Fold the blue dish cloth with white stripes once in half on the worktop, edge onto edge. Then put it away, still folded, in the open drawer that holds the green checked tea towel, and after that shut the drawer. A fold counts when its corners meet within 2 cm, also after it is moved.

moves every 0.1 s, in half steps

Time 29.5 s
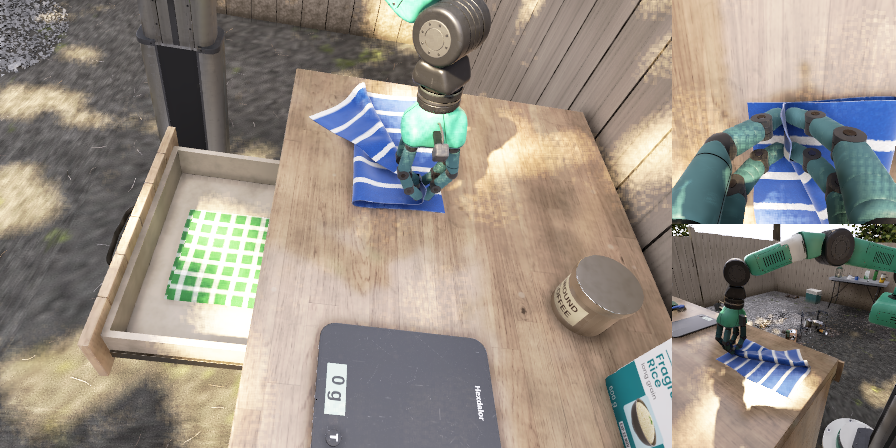C552 R556633376514598488401514502000t518494648i518509648m482508648r482494648e493552433

R521520495492498493500
R517514496493498495500m500476487r500524487
Rt500508495i500485492m500486492r500514492
R503502499t500491498i500504497m500505497r500494497
R500500500t500480499i500518499m500518499r500480499
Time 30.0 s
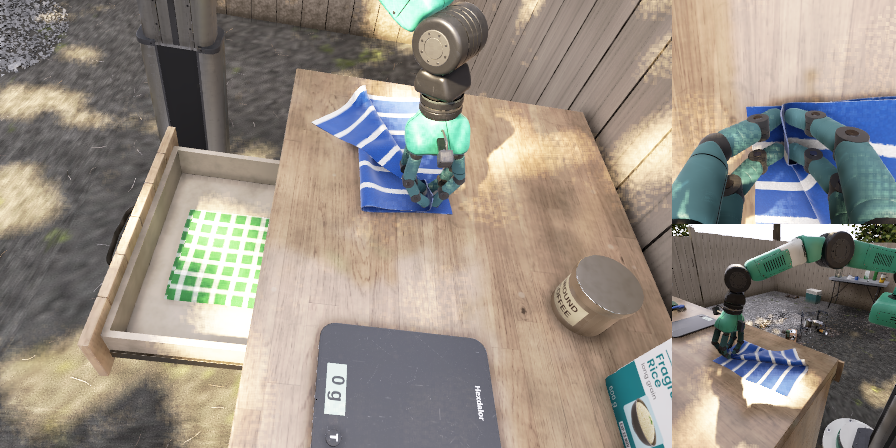C552 R559636375517597485401517500003t518490646i518509646m482510646r482492646e494554433

Rt500478499i500521499m500521499r500477499
Rt500485500i500517501m500517501
Rt500495500i500507500m500507500r500492500
Rr500498500
hold
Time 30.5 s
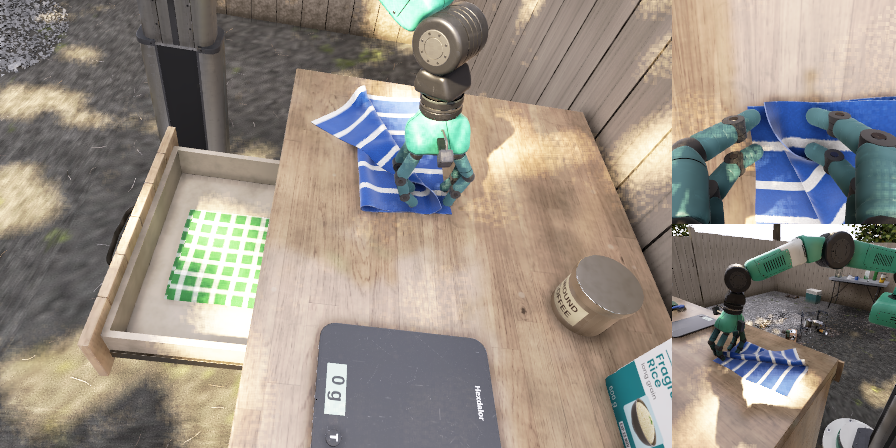C552 R559635375517597485401517500040t518472647i518528646m482528646r482471646e494554433

hold
R503500499t500505500i500495500m500495500r500505500
hold
R503502499499500497500t500505500
R503500499t500505500i500496500m500495500r500505500
